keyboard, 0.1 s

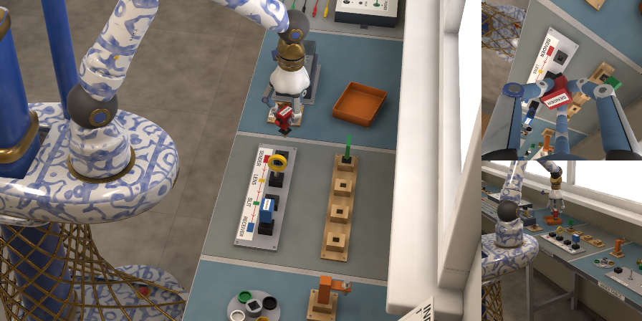R 114 1230 1487, -1 100 0, 98 1 -19, 24, tips 0 -22 144, 14 9 143, -18 10 144. Base. Camera 1404, 0 68 73, 100 0 0

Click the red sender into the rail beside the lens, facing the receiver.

> a2 f1 w3 q5 x15
